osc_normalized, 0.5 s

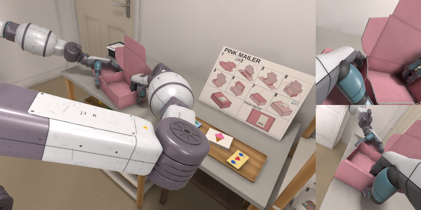R 754 -77 38, 5 20 -98, 25 94 21, 7, tips 21 41 151, 29 68 154, 6 69 153. L 780 134 35, -10 -82 -57, -99 13 0, 119, tips 23 27 145, 30 -142 147, 6 -142 148. Base. Camera 135 -665 641, 64 47 -60, 64 -76 9

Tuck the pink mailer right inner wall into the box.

[0.048, 0.005, -0.001, 0.001, 0.008, 0.145, 1.00, 0.000, 0.000, 0.000, 0.000, 0.000, 0.000, 0.000, 0.000, 0.000, -0.053, 0.013, -0.005, 0.010, 0.005, 0.131, -1.00, -0.007, -0.009, 0.001, 0.004, 0.011, -0.001, 0.000, 0.000, 0.000, 0.000, 0.000, 0.000]
